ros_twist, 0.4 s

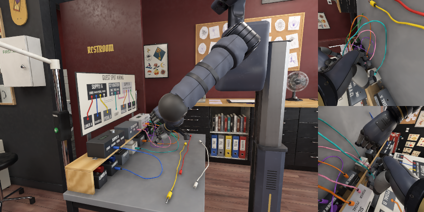R 507 -98 161, 73 -13 -67, 0 98 -19, 2, tips 16 35 106, 18 57 108, 7 45 62, -10 43 56, -22 42 51. L 454 9 76, 72 14 -68, -5 99 16, 7, tips 18 -31 106, 18 -63 108, 7 -43 74, -10 -41 64, -22 -39 58. Base. Camera 180 901 435, 26 -95 -16, -96 -26 -3

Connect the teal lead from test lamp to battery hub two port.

right_twist: {linear: {x: 0.055, y: 0.177, z: -0.007}, angular: {x: 0.00, y: 0.00, z: 0.00}}
right_gripper: {position: 0.000}
right_thumb: {thumb_x: -0.001, thumb_y: 0.008, thumb_z: -0.002}
right_index: {index_x: 0.000, index_y: -0.004, index_z: -0.002}
right_middle: {middle_x: 0.000, middle_y: 0.000, middle_z: 0.000}
right_ring: {ring_x: 0.000, ring_y: 0.000, ring_z: 0.000}
right_little: {little_x: 0.000, little_y: 0.000, little_z: 0.000}
left_twist: {linear: {x: -0.082, y: 0.144, z: 0.033}, angular: {x: -0.21, y: -0.07, z: 0.57}}
left_gripper: {position: 0.007}
left_thumb: {thumb_x: 0.000, thumb_y: 0.000, thumb_z: 0.000}
left_index: {index_x: 0.000, index_y: 0.000, index_z: 0.000}
left_middle: {middle_x: 0.000, middle_y: 0.000, middle_z: 0.000}
left_ring: {ring_x: 0.000, ring_y: 0.002, ring_z: 0.004}
left_little: {little_x: 0.002, little_y: 0.000, little_z: 0.003}
cmd_vel: {linear: {x: 0.000, y: 0.000}, angular: {z: 0.000}}
